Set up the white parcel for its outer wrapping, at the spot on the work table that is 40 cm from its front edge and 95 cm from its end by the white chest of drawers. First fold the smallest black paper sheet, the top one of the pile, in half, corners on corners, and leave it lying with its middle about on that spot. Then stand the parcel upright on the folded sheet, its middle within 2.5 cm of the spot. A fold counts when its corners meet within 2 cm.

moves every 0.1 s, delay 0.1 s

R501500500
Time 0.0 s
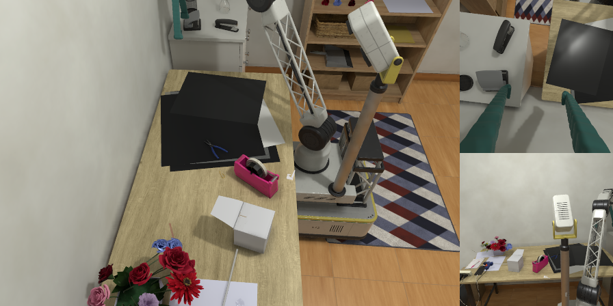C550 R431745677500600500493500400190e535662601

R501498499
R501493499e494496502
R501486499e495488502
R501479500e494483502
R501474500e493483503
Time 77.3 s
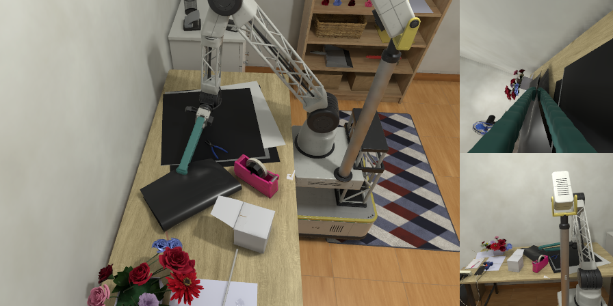C550 R445792466474518405483596523001e496645563

hold
hold
hold
hold
hold
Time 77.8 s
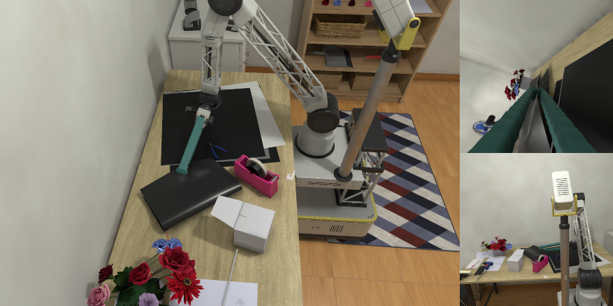C550 R445792466474518405483596523001e496645563

R504501495
R507501492500500500522
R506500493
hold
hold
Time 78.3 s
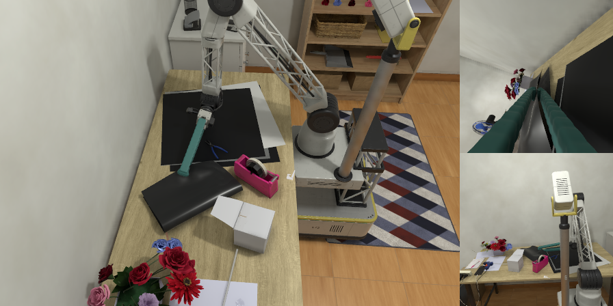C550 R447792464474518405483596523003e496645561

hold
hold
R500501501
R497500505
R493500511500500500505
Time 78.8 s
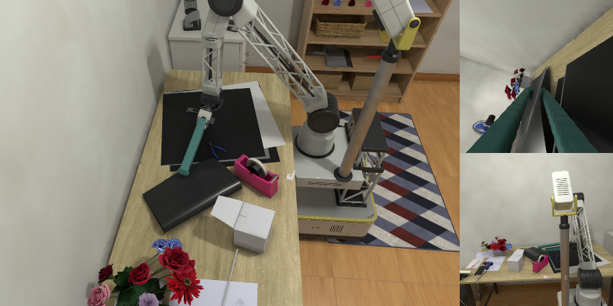C550 R447792464474518405483596523023e496645561

R488499519
R485497523501499501513
R487489520505498505500
R491480512509497509511
R498475504513497511500
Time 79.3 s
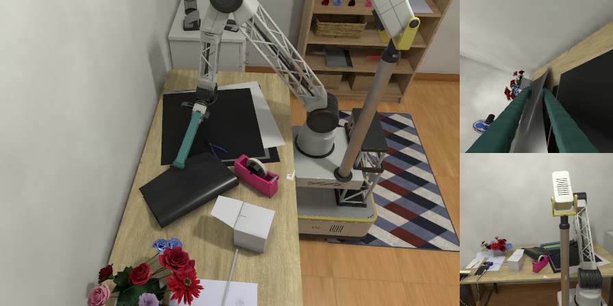C550 R440788473475521405478594527038e504640566

R502474499514497512511
R505474496514496512500
R505477494514495512512
R507482492514494512500
R509486489514493512513
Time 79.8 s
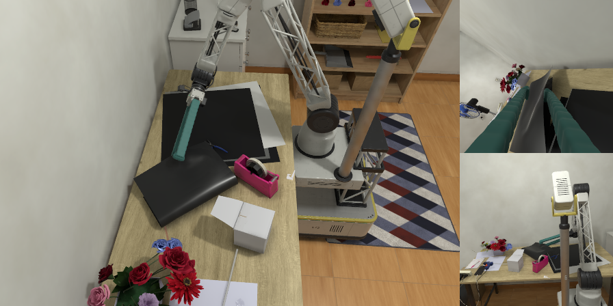C550 R441776472477537410458580544057e528624558

R509489488514492511500
R509489489513492511513
R509489489513492511500
R509489488513492511512
R510490488514491511500
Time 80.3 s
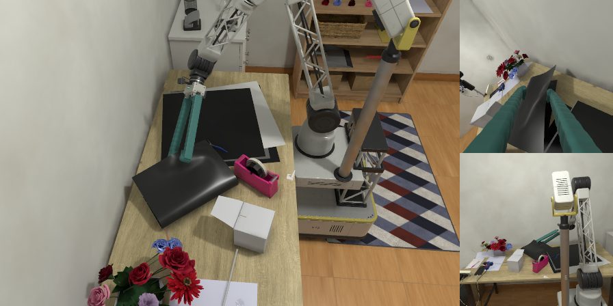C550 R445769466480555419435554553080e555612548

R511492488513491511513
R511494486513490510500
R512497485512489509513
R513498484512488508500
R513498484512488508512
